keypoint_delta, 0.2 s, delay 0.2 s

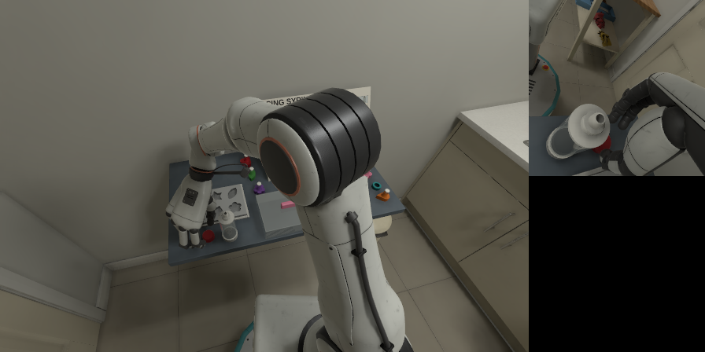R -183 668 347, -3 100 6, -38 5 -92, 46, tips 21 33 177, 34 100 178, 9 101 178, -14 57 93, -31 56 85. Base. Head 2 50. Camera 719, 0 76 65, 100 0 0

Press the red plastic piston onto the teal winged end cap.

R499530510509503490505497482t500499500i500500500m500500500r500500500l500500500 B500500500
